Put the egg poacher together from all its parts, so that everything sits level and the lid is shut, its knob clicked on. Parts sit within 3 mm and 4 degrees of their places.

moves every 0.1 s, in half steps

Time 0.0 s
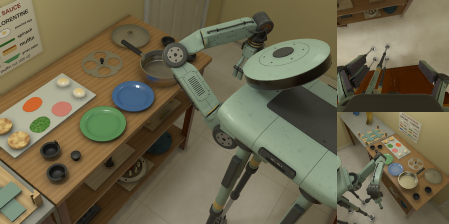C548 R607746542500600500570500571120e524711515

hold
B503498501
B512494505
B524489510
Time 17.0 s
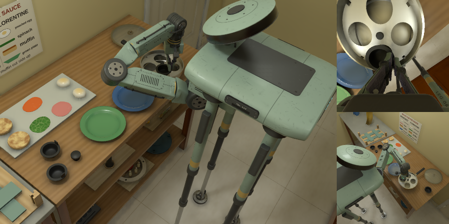C548 R527777575500600500599500515003e467734511

R500552500
R500536500
R500522500
R500510500
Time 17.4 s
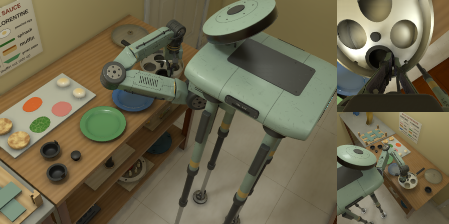C548 R527785575500600500599500514003e466739511

R502502498
R504500496
R505500495
hold
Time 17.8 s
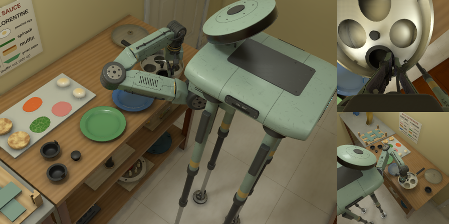C548 R528786575500600501599500514003e466739511

hold
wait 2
R500504500
R498506502
R496506502
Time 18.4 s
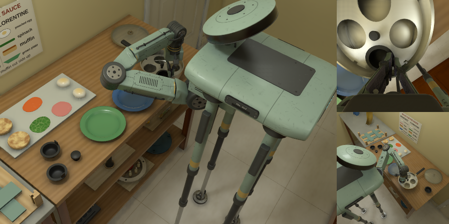C548 R528786575500600500599500514003e465739511

R498504502500500500514
R500504500500500500512
R500502500
hold
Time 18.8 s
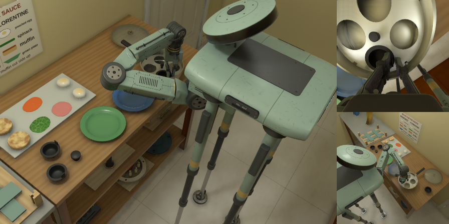C548 R528787575500600500599500514017e465740511

hold
hold
R500470500
R496442496500498500508e507470491
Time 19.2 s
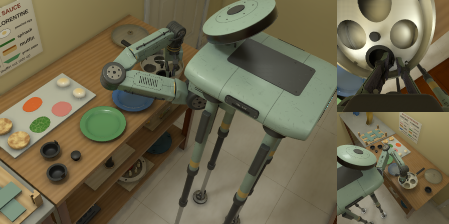C548 R528785575500600500599500514018e466739511

R475436479500492500500e516456448
R448446456500488500500e525464404
R420466433500484500500e535482357
R404490419500482500500e548506341
